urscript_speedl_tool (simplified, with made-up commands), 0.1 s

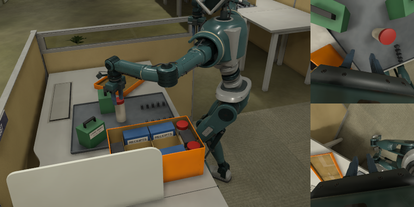R 250 630 1847, -1 100 1, 89 1 -47, 26. L -223 748 1236, -1 100 5, 49 -4 87, 45. Base. Camera 949, -2 53 85, 100 4 0

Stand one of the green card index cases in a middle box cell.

right: speedl(in_tool([0.000, 0.000, 0.000, 0.00, 0.00, 0.00]), a=5)
right: rq_move(195)
left: speedl(in_tool([0.237, 0.125, 0.011, 0.06, -0.02, 0.88]), a=5)
left: rq_move(156)
set_base([0.000, 0.000, 0.00])
